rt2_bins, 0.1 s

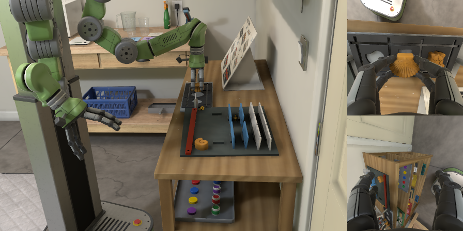R 335 -312 129, 56 22 -80, -73 -32 -60, 126, tips 18 -74 147, 18 74 147, -18 74 147, -18 -74 147. L 401 368 56, -1 0 -100, -31 95 0, 35, tips 19 25 146, 18 -27 146, -18 -30 146, -18 29 146. Base. Camera 947 -1100 640, -38 82 -42, 92 39 -6

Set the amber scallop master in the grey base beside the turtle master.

0 128 128 128 128 128 128 0 128 128 128 128 128 128 128 128 128 128 128 128 128 128 127 128 128 128 214 128 128 128 128 128 128 128 129 128 128 128 128 128 128 128
